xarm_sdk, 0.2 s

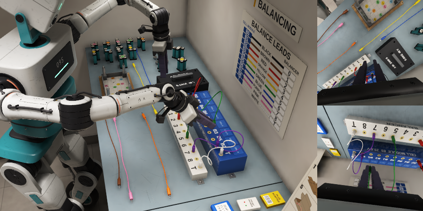R 697 41 171, 62 36 -70, -47 88 3, 11. L 458 300 192, 9 0 -100, 0 100 0, 24. Base. Camera 730 -879 982, -19 75 -63, 97 25 0
right.set_servo_cartesian([696.8, 40.7, 170.9, 177.8, 45.8, -153.3])
right.set_gripper_position(70)
left.set_servo_cartesian([458.2, 299.7, 191.8, 179.9, 5.1, -179.9])
left.set_gripper_position(163)
base.move(0.0, 0.0, 0.0)

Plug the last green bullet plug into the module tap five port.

right.set_servo_cartesian([702.7, 42.6, 143.0, 178.0, 45.8, -153.3])
right.set_gripper_position(7)
left.set_servo_cartesian([458.0, 299.7, 191.8, 180.0, 5.1, -179.9])
